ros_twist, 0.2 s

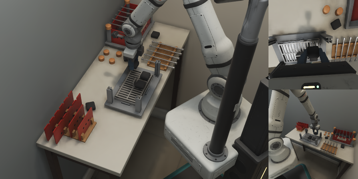R 486 116 114, 4 -6 -100, 54 -84 7, 39. Base. Camera -520 819 1271, 56 -39 -73, -57 -82 0

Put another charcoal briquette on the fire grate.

twist: {linear: {x: 0.000, y: 0.001, z: -0.102}, angular: {x: 0.00, y: 0.00, z: 0.00}}
gripper: {position: 0.037}
cmd_vel: {linear: {x: 0.000, y: 0.000}, angular: {z: 0.00}}
